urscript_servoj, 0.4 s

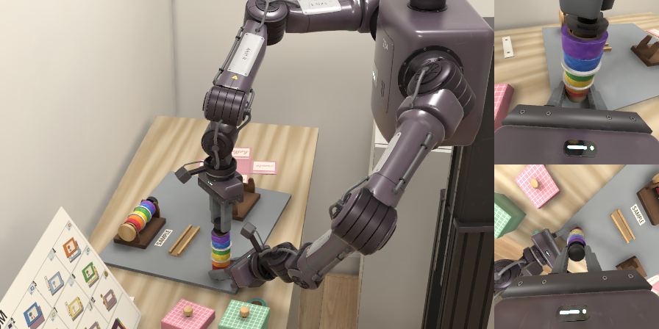R joints 92 -8 -110 67 -71 10 -44, 480 88 155, 0 0 -100, 51 -86 0, 30. L joints 55 47 -121 95 29 -12 -115, 479 89 27, 64 -58 -50, -67 -74 0, 42. Torso joints 821. Base. Camera 518 1576 1171, -5 -86 -50, -100 6 1
servoj([1.6086, -0.1374, -1.9268, 1.1747, -1.2475, 0.1670, -0.7706]) # right
rq_move(184) # right
servoj([0.9524, 0.8198, -2.1066, 1.6515, 0.5060, -0.2040, -2.0089]) # left
rq_move(157) # left
set_torso([0.821])
set_base([0.000, 0.000, 0.0000])

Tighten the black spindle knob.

servoj([1.6052, -0.1360, -1.9225, 1.1733, -1.2518, 0.1638, 0.1111]) # right
rq_move(188) # right
servoj([0.9528, 0.8196, -2.1064, 1.6513, 0.5047, -0.2041, -2.0061]) # left
rq_move(179) # left
set_base([0.000, 0.000, -0.0002])
